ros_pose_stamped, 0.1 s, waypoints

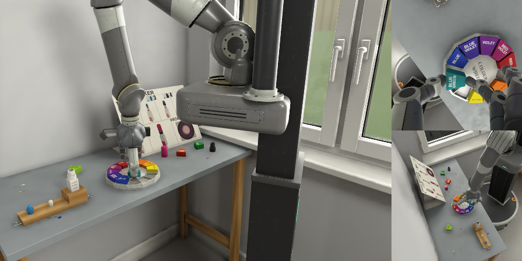R 405 -3 73, 6 -8 -99, 61 -79 10, 37, tips 0 -32 176, 30 99 175, 0 28 178, -30 95 176. Camera -166 835 541, 35 -88 -31, -93 -37 1
pose: {position: {x: 0.4051, y: -0.0033, z: 0.0727}, orientation: {x: 0.946, y: 0.322, z: 0.015, w: 0.048}}
gripper: {position: 0.0367}
thumb: {thumb_x: 0.0000, thumb_y: -0.0325, thumb_z: 0.1757}
index: {index_x: 0.0303, index_y: 0.0990, index_z: 0.1746}
middle: {middle_x: 0.0000, middle_y: 0.0275, middle_z: 0.1775}
ring: {ring_x: -0.0303, ring_y: 0.0953, ring_z: 0.1757}

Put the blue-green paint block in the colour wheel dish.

pose: {position: {x: 0.4019, y: -0.0007, z: 0.0672}, orientation: {x: 0.948, y: 0.315, z: 0.015, w: 0.049}}
gripper: {position: 0.0228}
thumb: {thumb_x: 0.0000, thumb_y: -0.0239, thumb_z: 0.1738}
index: {index_x: 0.0303, index_y: 0.0966, index_z: 0.1754}
middle: {middle_x: 0.0000, middle_y: 0.0147, middle_z: 0.1741}
ring: {ring_x: -0.0303, ring_y: 0.0951, ring_z: 0.1758}
